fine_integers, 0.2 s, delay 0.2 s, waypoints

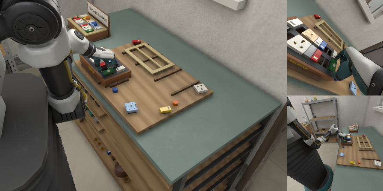R 423 -376 89, -9 -17 -98, 31 -94 14, 25, tips 15 19 124, 15 73 125, 6 45 63, -10 43 56, -22 42 51. Base. Camera -459 -249 743, 70 -24 -67, -28 -96 4
42250,-37572,8851,29432,4497,-1760,2481,1518,1933,12435,1474,7336,12538,624,4491,6297,-993,4255,5582,-2205,4190,5064,0,0,0

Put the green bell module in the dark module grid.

42064,-37486,8742,29287,4521,-2379,972,1701,3988,11952,1744,5221,12037,627,4424,6291,-1004,4273,5571,-2167,4193,5052,-24,-19,4
